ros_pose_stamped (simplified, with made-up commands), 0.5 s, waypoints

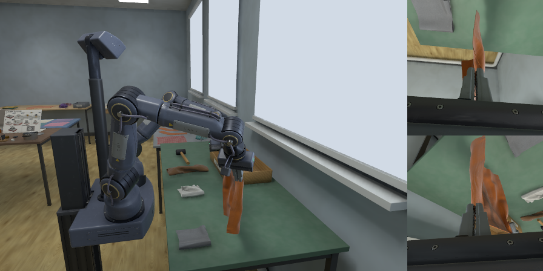R 478 -341 331, 28 44 -86, -85 53 0, 2. L 492 -125 289, 0 -52 -86, 100 0 0, 2. Base. Camera 198 -1098 688, 19 95 -25, 98 -20 0
right_pose: {position: {x: 0.4778, y: -0.3408, z: 0.3313}, orientation: {x: -0.466, y: 0.843, z: 0.129, w: 0.235}}
right_gripper: {position: 0.0020}
left_pose: {position: {x: 0.4917, y: -0.1251, z: 0.2888}, orientation: {x: 0.682, y: 0.681, z: -0.189, w: 0.189}}
left_gripper: {position: 0.0019}
base: {forward: 0.0000, left: 0.0000, turn_left: 0.000}

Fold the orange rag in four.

right_pose: {position: {x: 0.4741, y: -0.3687, z: 0.3113}, orientation: {x: -0.605, y: 0.748, z: 0.171, w: 0.209}}
right_gripper: {position: 0.0000}
left_pose: {position: {x: 0.4802, y: -0.1411, z: 0.2948}, orientation: {x: 0.689, y: 0.688, z: -0.159, w: 0.160}}
left_gripper: {position: 0.0018}
base: {forward: 0.0001, left: -0.0009, turn_left: 0.000}
